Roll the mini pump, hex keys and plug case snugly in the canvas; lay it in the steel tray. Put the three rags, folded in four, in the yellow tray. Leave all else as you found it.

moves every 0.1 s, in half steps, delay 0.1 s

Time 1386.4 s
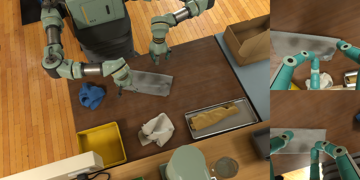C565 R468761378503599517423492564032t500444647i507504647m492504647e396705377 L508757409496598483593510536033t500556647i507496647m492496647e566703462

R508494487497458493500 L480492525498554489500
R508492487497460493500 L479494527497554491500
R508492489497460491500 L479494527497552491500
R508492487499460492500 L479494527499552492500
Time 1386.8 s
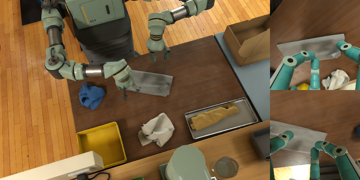C565 R470760375503599517411495545032t500444647i507504647m492504647e398707377 L506756413496598482600505508033t500556647i507496647m492496647e566703462

R508492489499460492500 L482492525500550490500
R506494491499470494500 L485494520499538492500
hold
hold
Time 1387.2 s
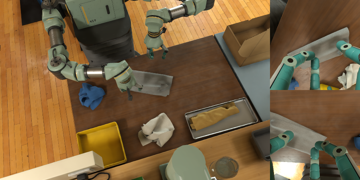C565 R472759373504598517403499526032t500444647i507504647m492504647e400709377 L503756417496598483598501482033t500556647i507496647m492496647e566703461

R498498502
hold
hold
L502510488501504496500
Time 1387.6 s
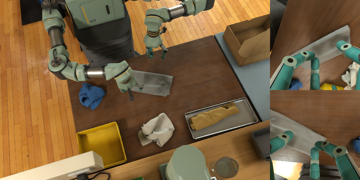C565 R472759373504598517403500522032t500444647i507504647m492504647e401710377 L503756417496598483597500478033t500556647i507496647m492496647e566703461

L508522477502506490500
L512534465503508484500
L515538462503510482500
L515540462503510482500
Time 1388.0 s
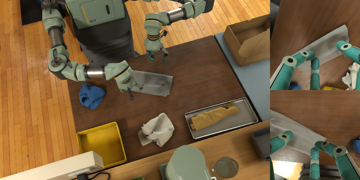C565 R472760373504598517403500523032t500444647i507504647m492504647e401710377 L504759414500599484597495475033t500556647i507496647m492496647e565705459

L515538462501510482500
L515538462501510482500
L515538462501510482500
L515540462501510482500
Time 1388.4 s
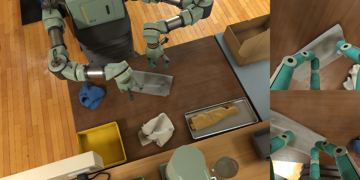C565 R472760373504598517403500523032t500444647i507504647m492504647e401710377 L507766407509598485594487469033t500556647i507496647m492496647e562708453

L515540462501510482500
L515540462503510482500
L514538464503510482500
L514534468
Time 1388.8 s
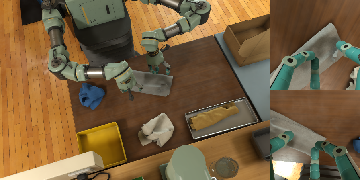C565 R472760373504598517403500523032t500444647i507504647m492504647e401710377 L510772401517597485591479464033t500556647i507496647m492496647e559712448

L511530473499504492500
L508526479
L507522481e495534495
L507522481
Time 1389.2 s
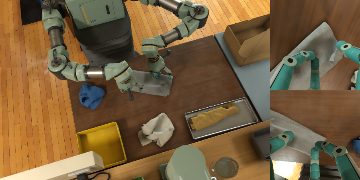C565 R472760373504598517403500523032t500444647i507504647m492504647e401710377 L512778397521597485589475462033t500556647i507496647m492496647e558715445

L507522481
L507522481
L507522481
L508514479
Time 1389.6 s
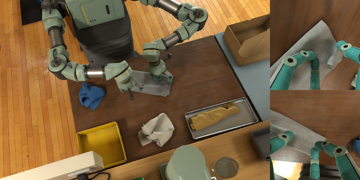C565 R472760373504598517403500523032t500444647i507504647m492504647e401709377 L513781394521597485589475462033t500556647i507496647m492496647e557720445

L508508479
L508502479
L510500479
L510500477
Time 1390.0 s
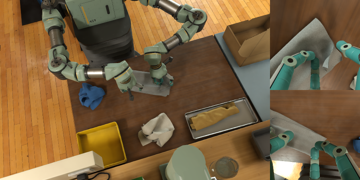C565 R472760373504598517403500523032t500444647i507504647m492504647e401709377 L515783390521597485589475462033t500556647i507496647m492496647e556722444

L510500477
L508500477
L508498477
L508498479
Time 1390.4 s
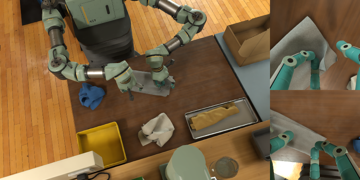C565 R472760373504598517403500523032t500444647i507504647m492504647e401709377 L517784387521597485589475462033t500556647i507496647m492496647e556723443

L508498479
L507498481
L505498481
L505498481
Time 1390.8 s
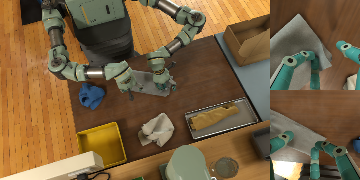C565 R472760373504598517403500523032t500444647i507504647m492504647e401709377 L518784383521597485589475462033t500556647i507496647m492496647e555723442

L505498481
L507498481
L507498483
L504498487
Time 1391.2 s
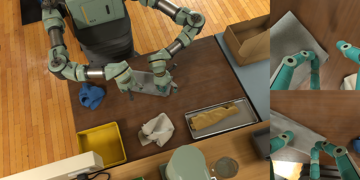C565 R472760373504598517403500523032t500444647i507504647m492504647e401709377 L519784380521597485589475462033t500556647i507496647m492496647e554724441

L501500492
L499502496
L498504498
hold
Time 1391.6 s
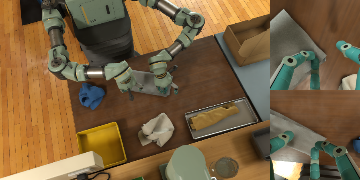C565 R472760373504598517403500523032t500444647i507504647m492504647e401709377 L520785378521597485589475462033t500556647i507496647m493496647e554724440

hold
hold
L498490502
L498478502
L497466504
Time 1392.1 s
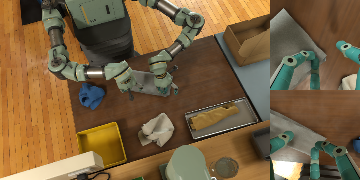C565 R472760373504598517403500523032t500444647i507504647m492504647e401709377 L520785378521597485589475462032t500556647i508496647m493496647e553724440

L497460504
L497458506
L495460505
L487466518499498504500
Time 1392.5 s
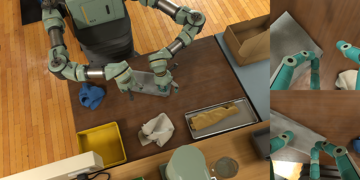C565 R472760373504598517403500523032t500444647i507504647m492504647e401709377 L520779378521597485589475462033t500556647i508496647m493496647e554721440

L479474531499496508500
L471478542500494510500
L468482547500492512500
L465482549500492512500
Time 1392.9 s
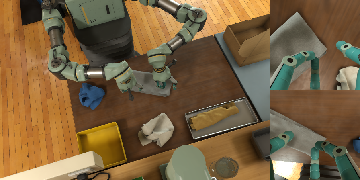C565 R472760373504598517403500523032t500444647i507504647m492504647e401709377 L517776383518597485591478464033t500556647i508496647m493496647e555718442

L465484549498492514500
L465484549498492514500
L465484549498492514500
L463484549498492514500
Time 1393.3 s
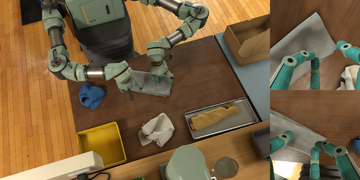C565 R472760373504598517403500523032t500444647i507504647m492504647e401709377 L512773390512598484593484468033t500556647i508496647m493496647e558716445

L463484549500492514500
L463484549500492512500
L465482549500494512500
L465482549498494512500
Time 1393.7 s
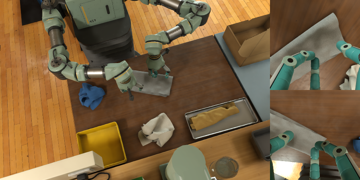C565 R472760373504598517403500523032t500444647i507504647m492504647e401709377 L507771397505599484596490472033t500556647i508496647m493496647e560715448

L465484549498494514500
L463484551498492514500
L466486547500492514500
L476488536
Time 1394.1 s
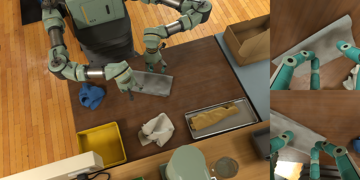C565 R472760373504598517403500523032t500444647i507504647m492504647e401709377 L501769405499598483597497476033t500556647i508496647m493496647e561713451

L484492522
hold
hold
hold
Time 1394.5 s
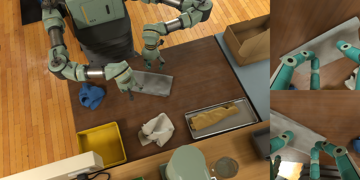C565 R472760373504598517403500523032t500444647i507504647m492504647e401710377 L499768408496598483597500477033t500556647i508496647m493496647e562713453

Rt500493500
hold
Rt500494500
hold
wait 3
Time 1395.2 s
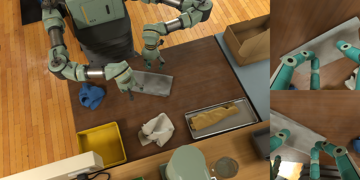C565 R472760373504598517403500523037t500437647i507504647m492504647e401710377 L499768408496598483597500477033t500556647i508496647m493496647e562713453

hold
hold
Lt500507500
hold
Lt500506500
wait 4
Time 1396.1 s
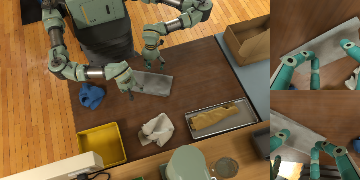C565 R472760373504598517403500523037t500437647i507504647m492504647e401709377 L499768408496598483597500477037t500563647i508496647m493496647e562713453

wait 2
R507506509 L492500499498500500500
R514516514 L488504498
R523524522502500500500 L484508497
R525528522 L482510499498500502500
R526530525 L482510499e490520486
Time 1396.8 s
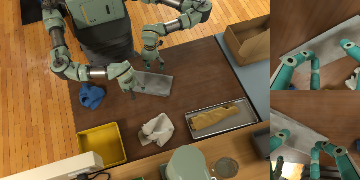C565 R474762375504598517403500522037t500437647i507504647m492504647e402711378 L498769407496598482597500477037t500563647i508496647m493496647e562713452

R526530525502500498500 L480510499
R526530525 L482510497498500500500
R524528524502500498500 L480508497
R524528524 L480508497496500499500
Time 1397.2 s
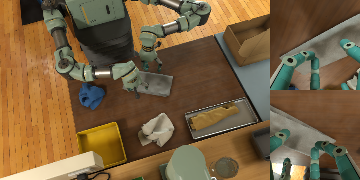C565 R479767378504598518403500523037t500437647i507504647m492504647e406715379 L495771407495598481597500478037t500563647i508496647m493496647e560715450

R524528524 L482510499
R519528519 L484514499
R515528519 L486518500
R510526514 L488520498
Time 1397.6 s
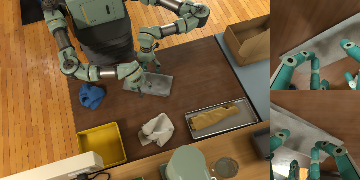C565 R483772382504598519403500522037t500437647i507504647m492504647e410718381 L493773406496598480597500478037t500563647i508496647m493496647e559717447

R508526513 L488520496
R506526513 L490522496
R508526512 L490522496
R508526512 L490522498
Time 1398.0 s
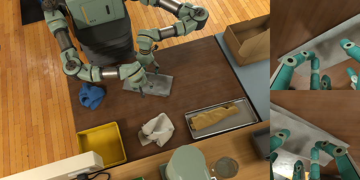C565 R484776383504598519403500523037t500437647i507504647m492504647e412722381 L492777406496598480597500477037t500563647i508496647m493496647e558720446

R506526511 L490520498
R503524509 L492520499
R501522506 L494520499
R499520504 L496522501
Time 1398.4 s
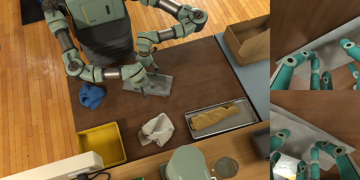C565 R486781385504598519403500522037t500437647i507504647m492504647e413725382 L491781405495598480597500478037t500563647i508496647m493496647e557723445

R498522502 L498522502
R498522502 L498520502
R498520502 L498518502
L498514502
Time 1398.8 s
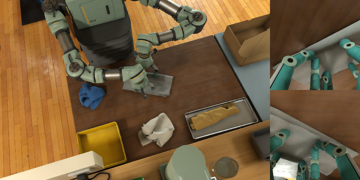C565 R486784385504598519403500522037t500437647i507504647m492504647e413728383 L490784405496598480597500478037t500563647i508496647m493496647e557725445

R498506502
hold
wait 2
R497504504
L498504502
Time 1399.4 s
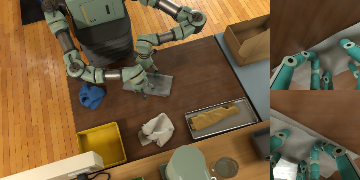C565 R486785385504598519403500522036t500437647i505503646m492504647e413729383 L490785405495598480597500477036t500563647i506497645m492496647e557727446

R497506504
hold
hold
R500504502502500500500
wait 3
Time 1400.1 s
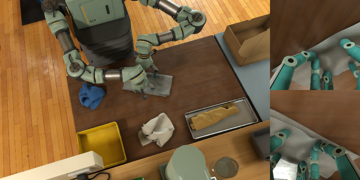C565 R486786385504598519403500522036t500437647i505503645m492504647e413729383 L490785405496598480597500478036t500563647i505497645m492496647e557727446

Lt500485500
Lt500484500
Lt500486500
hold
hold
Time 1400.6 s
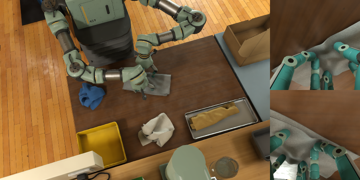C565 R486786385504598519403500522036t500437647i504503645m491504647e413729383 L490785405496598480597500478027t500550647i505497645m492496647e557727446

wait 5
Rt500523500
hold
R497504504t500521500
Rt500514500
